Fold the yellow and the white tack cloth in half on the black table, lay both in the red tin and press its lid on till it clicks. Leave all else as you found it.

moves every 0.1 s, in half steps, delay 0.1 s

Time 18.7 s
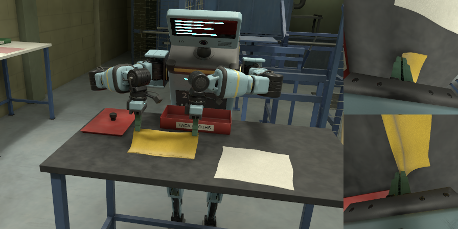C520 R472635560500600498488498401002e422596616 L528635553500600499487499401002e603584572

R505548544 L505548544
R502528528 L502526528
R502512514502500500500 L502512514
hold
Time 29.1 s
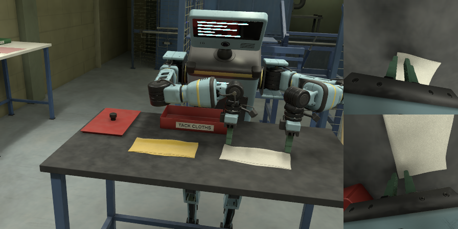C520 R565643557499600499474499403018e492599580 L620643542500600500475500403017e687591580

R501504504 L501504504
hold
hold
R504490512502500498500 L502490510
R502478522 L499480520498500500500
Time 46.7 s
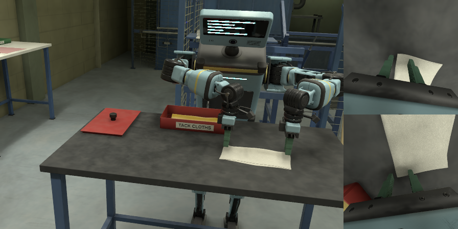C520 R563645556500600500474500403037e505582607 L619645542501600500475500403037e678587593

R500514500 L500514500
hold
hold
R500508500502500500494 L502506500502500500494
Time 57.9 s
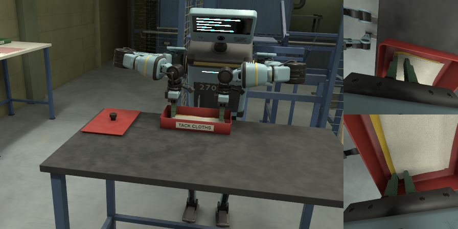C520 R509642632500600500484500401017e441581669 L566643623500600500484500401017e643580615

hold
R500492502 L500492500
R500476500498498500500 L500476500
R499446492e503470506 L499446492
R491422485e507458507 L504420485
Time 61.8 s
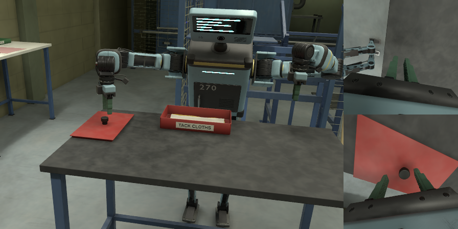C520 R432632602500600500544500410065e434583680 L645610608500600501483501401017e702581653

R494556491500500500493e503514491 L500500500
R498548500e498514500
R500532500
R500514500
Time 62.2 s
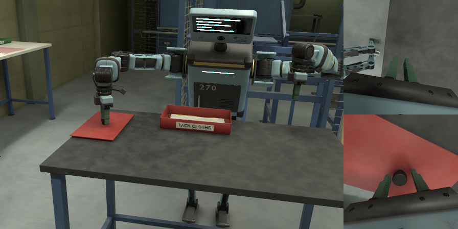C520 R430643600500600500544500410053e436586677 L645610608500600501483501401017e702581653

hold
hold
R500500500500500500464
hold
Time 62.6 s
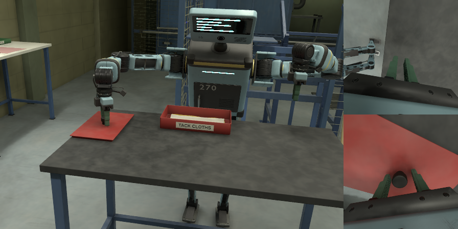C520 R430643600500600500544500410053e436587677 L645610608500600501483501401017e702581653

hold
hold
hold
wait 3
R502470500
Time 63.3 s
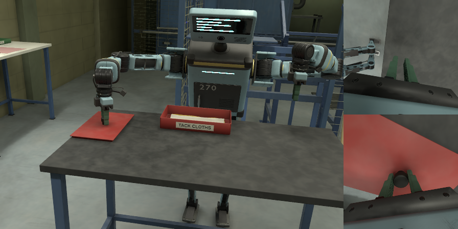C520 R430644600500600500544500410033e436587677 L645610608500600501483501401017e702581653

R502440500
R504412499
R511402502500504502500
R531422505498514502500
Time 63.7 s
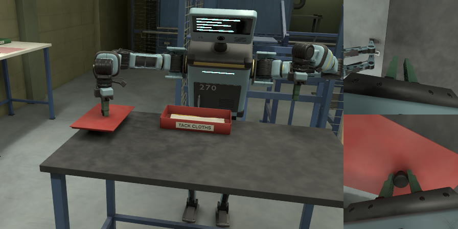C520 R431630600500600500544500410033e436584676 L645610608500600501483501401017e702581653

R554456507498526500500e500474510
R573486510500534500500
R583496511500536498500
R585502512500534498500
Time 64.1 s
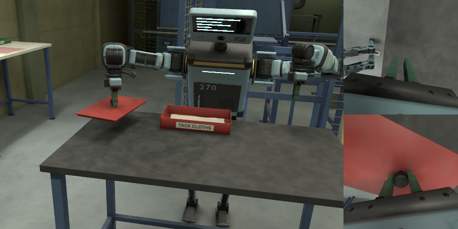C520 R443622602499600500524500403033e437578678 L645610608500600501483501401017e702581653

R585502510500534498500
R587502510500536500500
R587502510500536500500e509490490
R585502512500536498500e512484486
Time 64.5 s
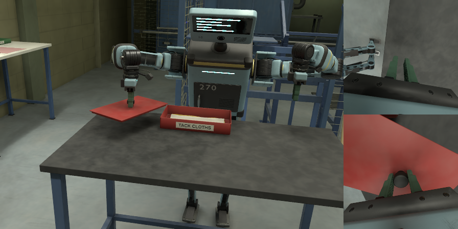C520 R462623604499600500498500400033e437578677 L645610608500600501483501401017e702581653

R583500513500536498500
R583502511500534500500
R583502511500534500500
R585502510500536498500
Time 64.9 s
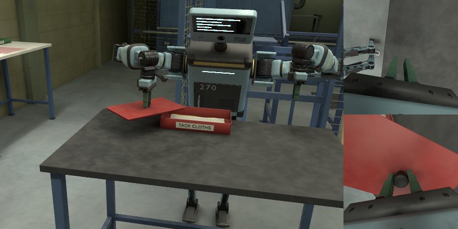C520 R480623606499600500471500404033e440576673 L645610608500600501483501401017e702581653

R587500512498536498500e526484471
R585502512498536500500e529484469
R583500511500536500500e531484468
R583502511500534498500e535486466
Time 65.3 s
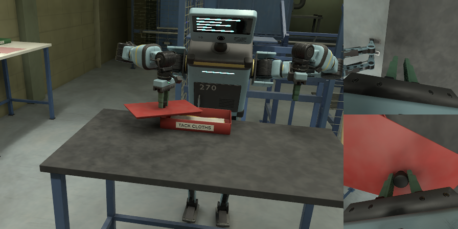C520 R498624609499600500446499416033e445573667 L645610608500600501483501401017e702581653

R583500511500534498500e539484465
R585502512500536498500e541486465
R587502512500536498500e547484464
R585502512500536500500e553482463
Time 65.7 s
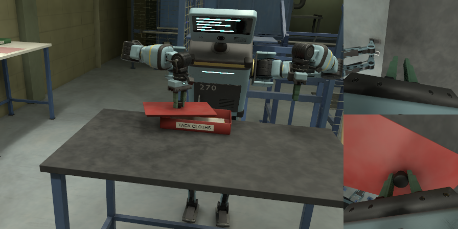C520 R516625611500600500426500433033e454570659 L645610608500600501483501401017e702581653

R581500511500534500500e551482467
R570500509498530500500
R554500507498524498500
R531500503500512498500
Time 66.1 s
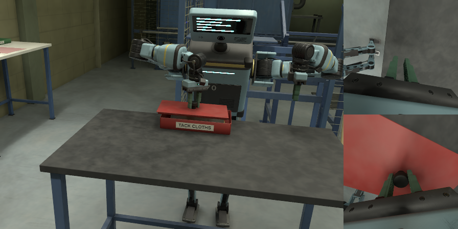C520 R533625614499600500412499453033e465567652 L645610608500600501483501401017e702581653

hold
R500498500
hold
R500500502
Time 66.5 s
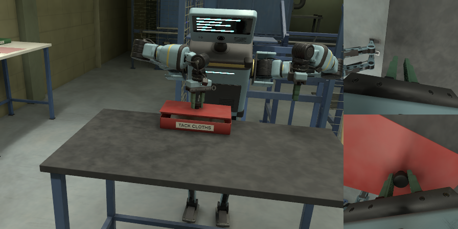C520 R535625614500600500410500456033e467566650 L645610608500600501483501401017e702581653

R503508504
R505518507
R505524505
R502524502
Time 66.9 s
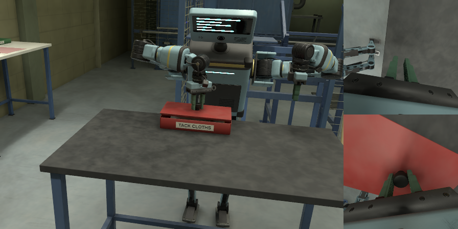C520 R536628615500600500410500455033e467567650 L645610608500600501483501401017e702581653

R502522500
R500522500
R500526500
R500530500
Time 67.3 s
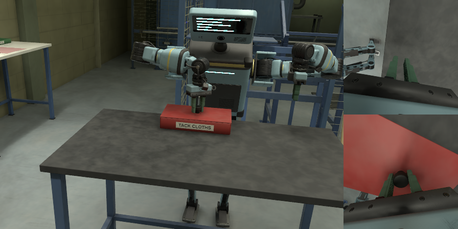C520 R536631615500600499410500456033e467569649 L645610608500600500483500401017e702581653

hold
R500526500
R500526500
R500528500
R500526500
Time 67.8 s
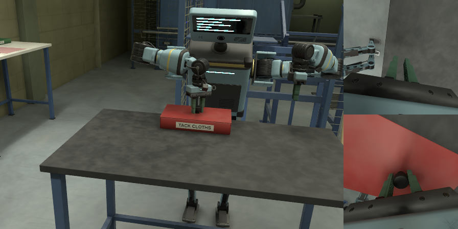C520 R536632615501600499410500456033e467570649 L645610608500600500483500401017e702581653

hold
R500524500
R500522500
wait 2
R500516500
R500512500500500502524
R500510500
hold
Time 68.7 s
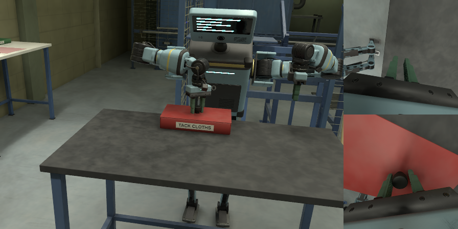C520 R535632614500600499410500456045e467570649 L644610608500600501483501401017e702581653

hold
R509506505
R509486505
R503460506
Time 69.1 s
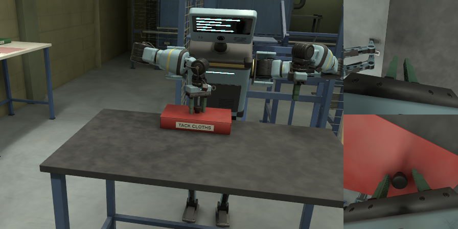C520 R536631615500600500410500456057e467570649 L645610608500600501483501401017e702581653

R477434508
R450426516
R423446525e440480553
R406470532e427494563
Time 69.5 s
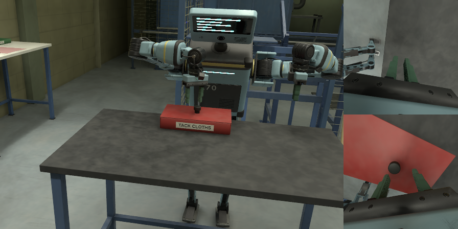C520 R529618617500600499410500455057e463566653 L645610608500600500483501401017e702581653

R396486535e420510570
R394488536e425516573
R394488534e430518579
R396488533e440520577
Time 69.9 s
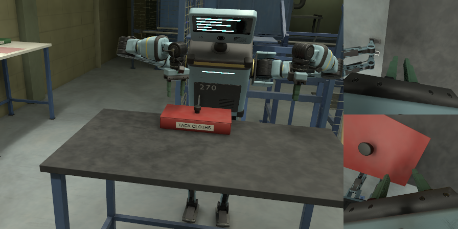C520 R507615625500600499410500455057e447567668 L645610608500600500483501401017e702581653

R410492531e451518571
R429492524
R462496512
R488498504
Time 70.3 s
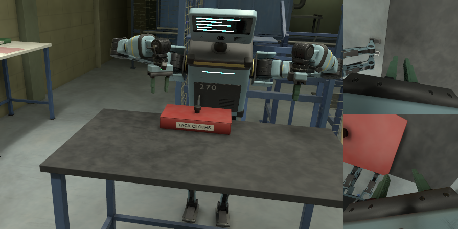C520 R489613630500600499410500456057e436571683 L645610608500600500483501401017e702581653

R500500500
hold
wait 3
R500500500502500500500
hold
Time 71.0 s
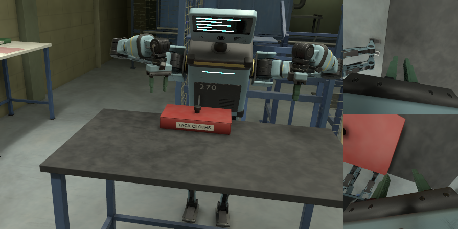C520 R489613631500600499410499456057e435571685 L645610608500600501483501401017e702581653

hold
hold
hold
hold
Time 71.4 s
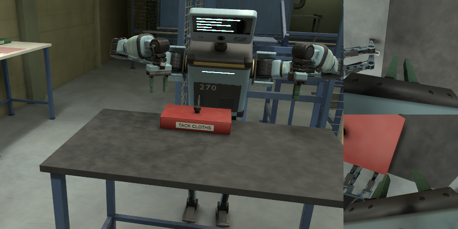C520 R489613631500600500410500456057e435571684 L645610608500600501483501401017e702581653

hold
hold
hold
hold
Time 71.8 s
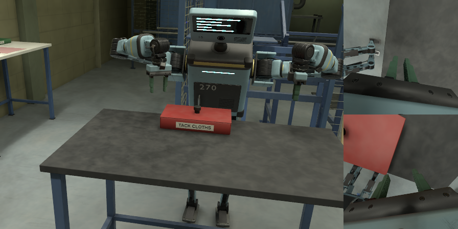C520 R489613631500600500410500455057e435571684 L645610608500600501483501401017e702581653

done
